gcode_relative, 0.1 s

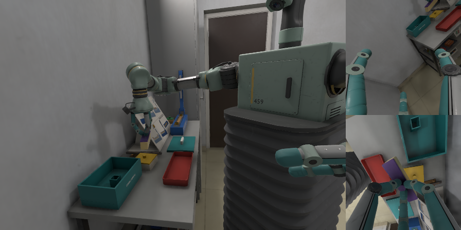R 429 -337 1043, 0 0 -100, 5 -100 0, 10, tips 0 -14 146, 7 6 145, -14 9 146. L 427 251 1117, 53 -73 -43, -83 -55 -10, 142, tips 0 82 147, 71 -41 147, -71 -41 147. Base. Camera 656 328 1279, -47 -85 -24, -86 50 -6

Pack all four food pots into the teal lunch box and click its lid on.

T1 G91 G1 X17.9 Y6.1 Z-5.8 A0.0 B0.1 C-2.9 S8.1
